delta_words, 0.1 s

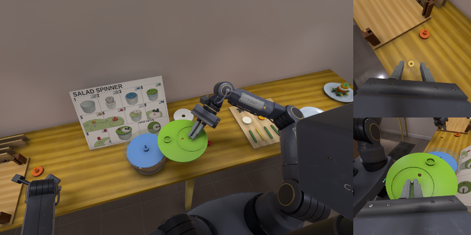R 52 645 434, -56 60 -57, -71 0 71, 8. L -559 761 250, -55 79 26, 42 0 91, 43. Base. Camera 840, -2 77 64, 100 2 0

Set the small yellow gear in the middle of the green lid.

R left 29 down 1 near 24 ccw 8 tipleft 1 close 8 L right 0 tipaway 0 B500500500
